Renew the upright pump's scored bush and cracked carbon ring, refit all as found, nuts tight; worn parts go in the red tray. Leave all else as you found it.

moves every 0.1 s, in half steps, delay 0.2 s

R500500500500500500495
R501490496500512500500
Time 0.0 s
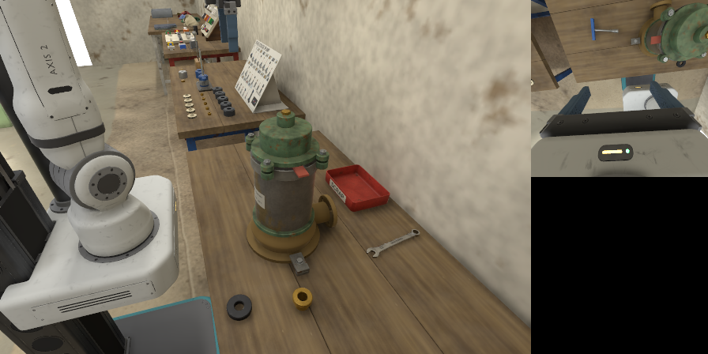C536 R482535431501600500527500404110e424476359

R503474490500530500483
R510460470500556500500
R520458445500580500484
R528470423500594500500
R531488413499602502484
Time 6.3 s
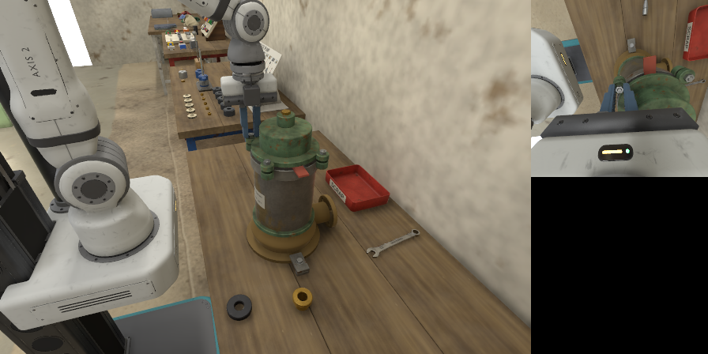C536 R495576395500600500595500532014e421476357

R501498498500376497500
R501498498501376498500
R501498498500378500500
R501498498501386498510
R501498498501426498508
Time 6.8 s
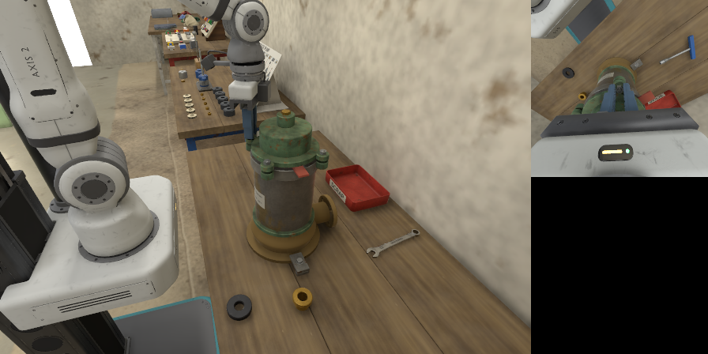C536 R495576394500600500513500599014e421476357

hold
R500500500500496500500
hold
hold
hold
hold
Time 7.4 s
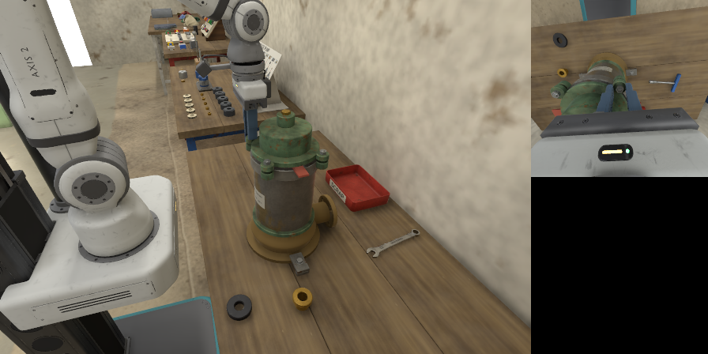C536 R495576394500600500470500595022e421476356

R500500500500550500500
R500500500499598502500
R500500500499622502500
R500500500499624502500
R500502500500624500500
R500502500500624500500
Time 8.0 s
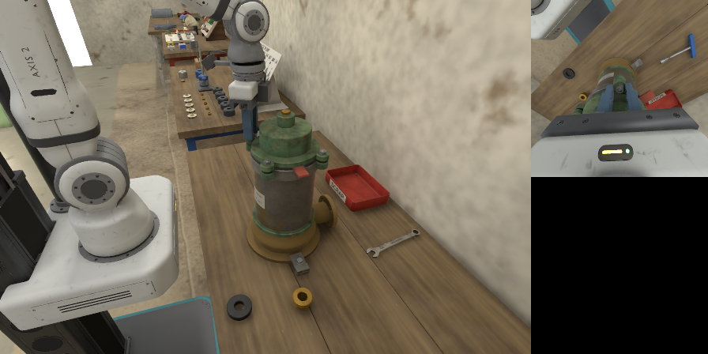C536 R495576394500600500536500593022e421476357

R500500500499624502500
R500500500499624502500
R500500500499624502500
R500500500500624500500
R500500500500624500500
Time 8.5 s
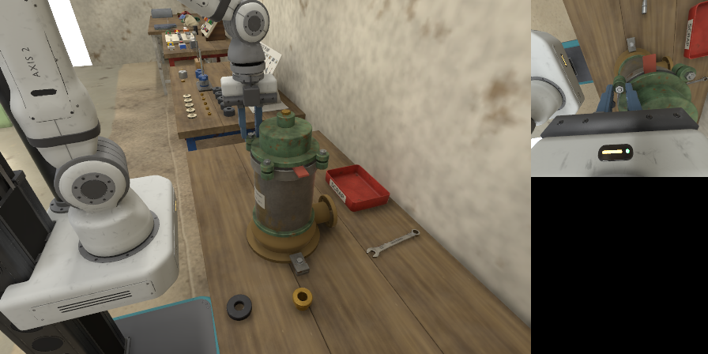C536 R495576394500600500600500508022e421476357

R500500500499624502500
R500500500499626502500
R500500500499626502500
R500498500500624500500
R500498500500624500500
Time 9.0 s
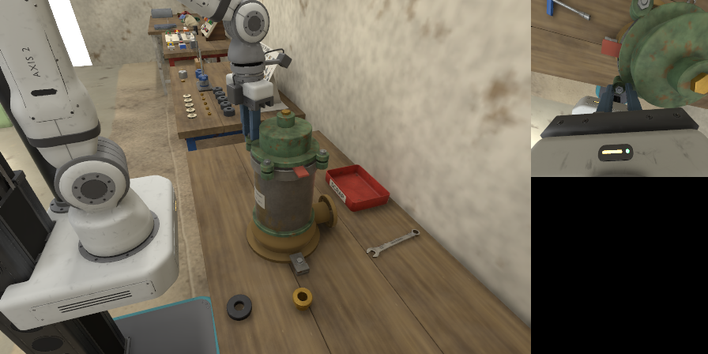C536 R495577394500600500550500413022e421476357

R500500500500624500500
R500500500499624502500
R500500500499624502500
R500500500500624500500
R500500500500624500500
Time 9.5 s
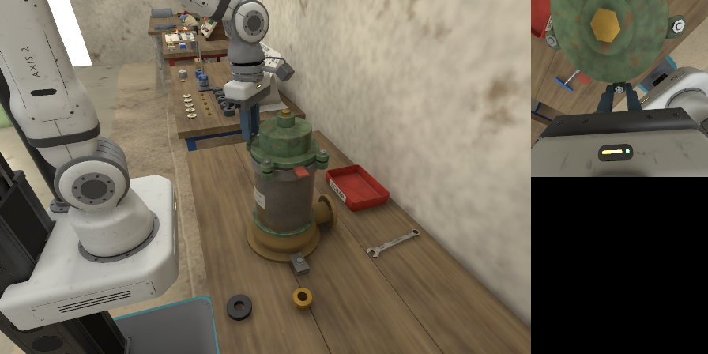C536 R495576394500600500444500417022e421476357

R500500500500624500500
R500500500500624500500
R500500500500624500500
R500498500500624500500
R500500500499616502478
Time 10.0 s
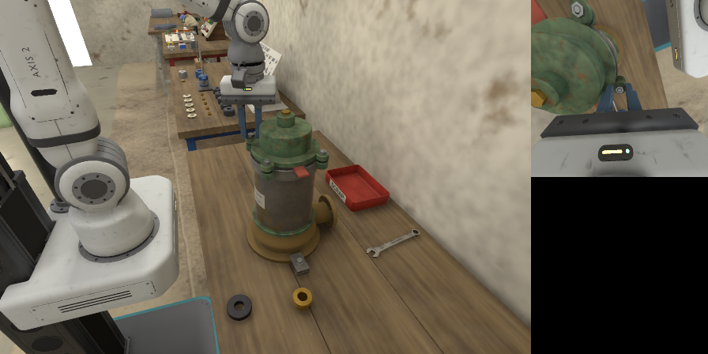C536 R495576394500600500401500514022e421476357

R500500500499574502500
R500500500500530500500
hold
R500500500500492500500
R500500500500450500500
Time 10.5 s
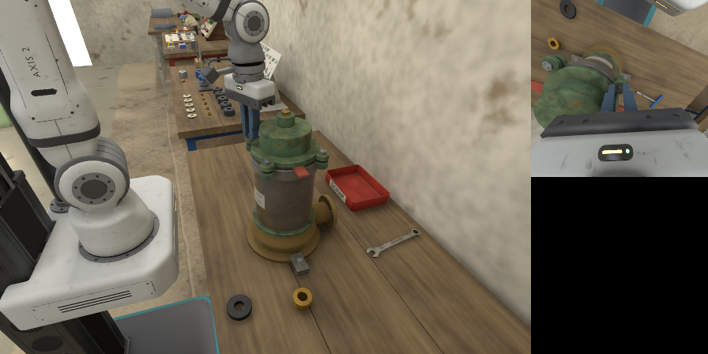C536 R495576394500600500431500573012e421476357

R500498500500404500500
R500498500501380498500
R500498500501376498500
R500498500501376498500
R500498500500376500500
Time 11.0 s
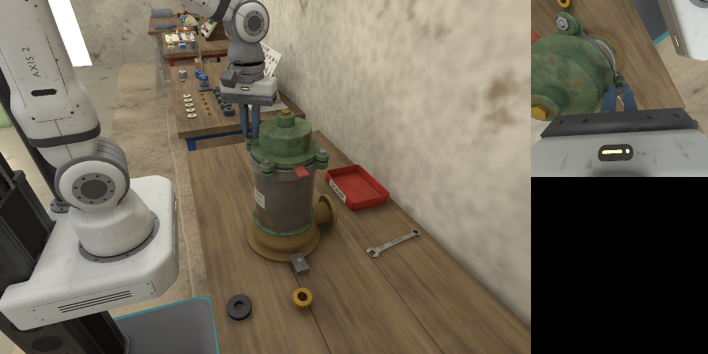C536 R495576394500600500401500513012e421476357

R500498500500376500500
R500498500500376500500
R500498500501376498500
R500498500501376498500
R500498500500376500500
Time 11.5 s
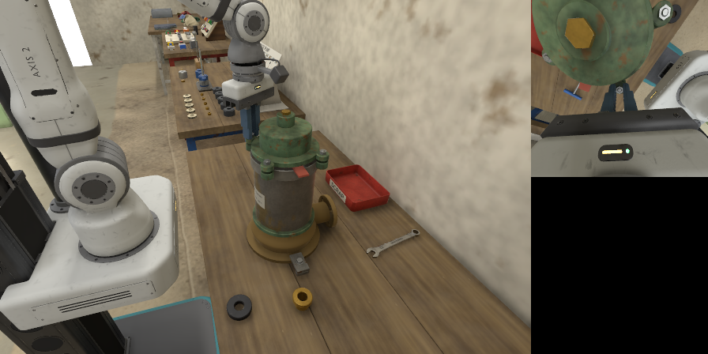C536 R496576394500600500445500417012e421476357

R500498500500376500500
R498498499500376500500
R498498499500374500500
R498498499501374498500
R498498499501376498500
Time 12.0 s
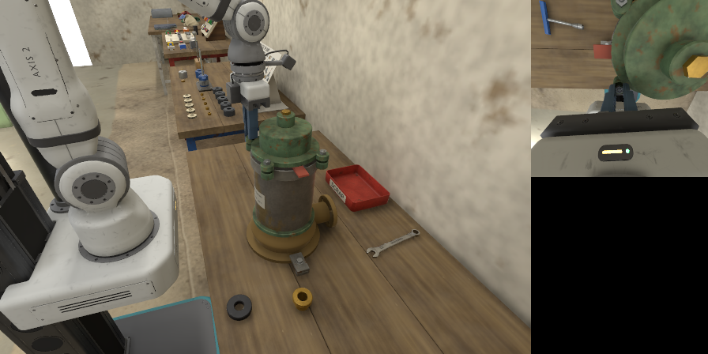C536 R496576394500600500551500414012e421476357

R498498499500376500500
R498498499500376500500
R498498499500376500500
R500498500500376500500
R500498500500376500500
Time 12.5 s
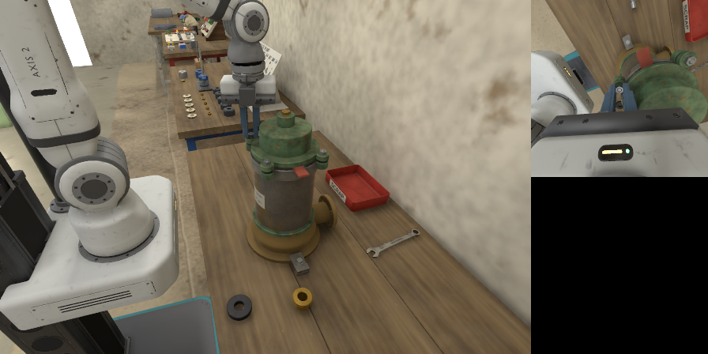C536 R495576394500600500600500509012e421476357

R500498500501376498500
R500498500501376498500
R500498500501384498510
R500498500500424500500
hold
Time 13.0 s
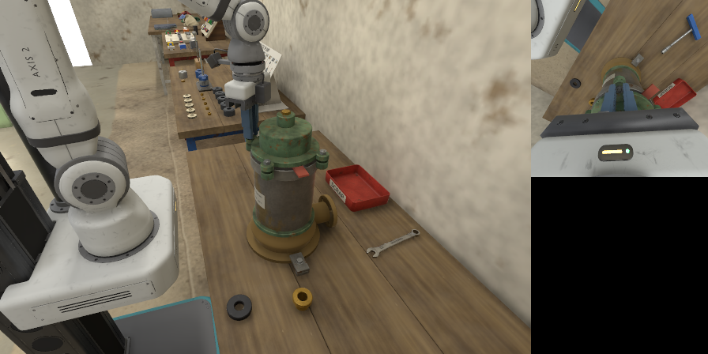C536 R495576394500600500536500593012e421476357

hold
hold
hold
R500500500500548500500
R500500500500598500500
R500500500500620500500
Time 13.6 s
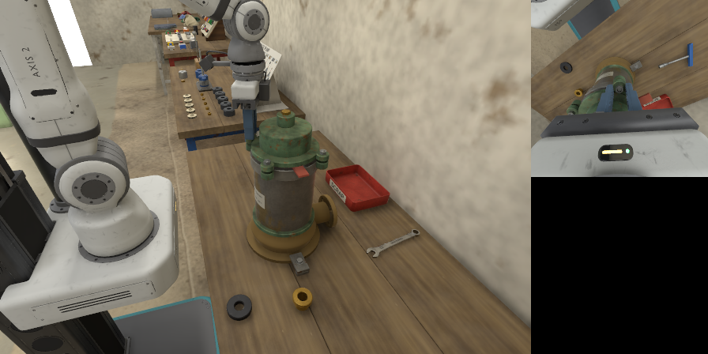C536 R495576394500600500517500599022e421476357

R500500500500620500500
R500500500500622500500
R500500500499622502500
R500500500499622502500
R500500500500620500500
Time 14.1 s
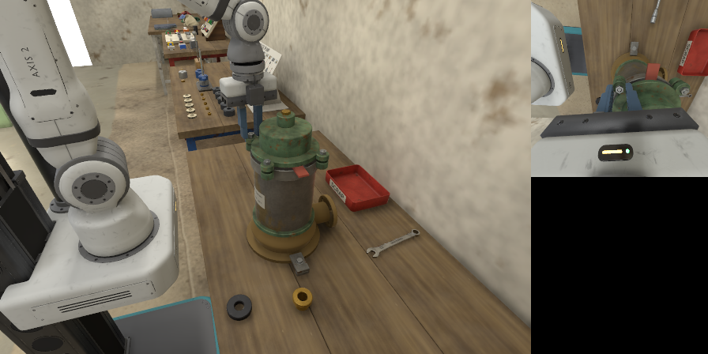C536 R495576394500600500595500532022e421476357

R498500499500620500500
R498500499499622502500
R500500500499622502500
R502500501500622500500
R500498500500622500500
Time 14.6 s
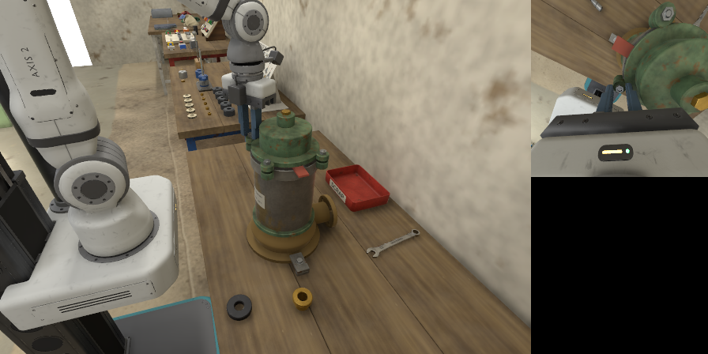C536 R495576394500600500572500431022e421476357

R500500500500622500500
R500500500500622500500
R500500500500620500500
R500498500500620500500
R500500500500622503500
